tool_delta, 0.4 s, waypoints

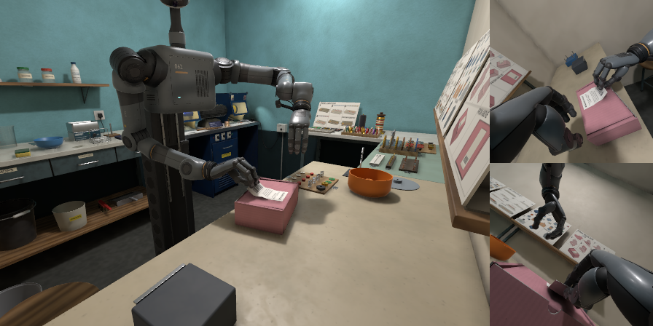R 27 277 688, 76 56 -31, 52 -83 -22, 0, tips 17 38 123, 24 51 124, 6 53 123, -13 48 121. L 169 190 782, -2 100 -8, 22 8 97, 31, tips 17 -23 123, 26 -70 124, 6 -70 124, -15 -71 121. Base. Camera 1204, 0 30 96, 100 1 0

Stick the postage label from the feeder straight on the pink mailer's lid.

R502501500t501505499i500495498m500497498r500500500 L511465522496497506501t500500500i500499500m500500500r500500500 B500500500
